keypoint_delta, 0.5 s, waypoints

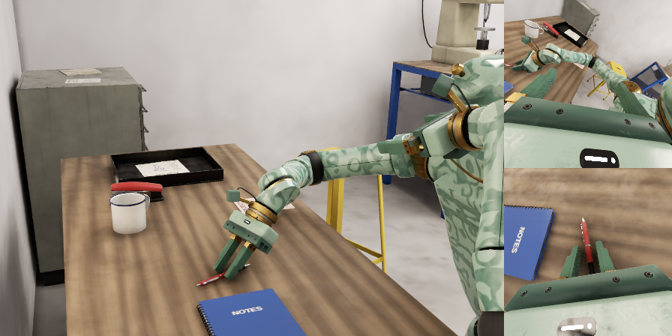R -52 554 987, -54 71 -45, -64 0 77, 30. L 283 244 931, -44 29 85, 81 -28 51, 110. Camera 569, 0 32 95, 100 -1 0

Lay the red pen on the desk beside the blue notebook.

R512456511552501439451501562 L500500500
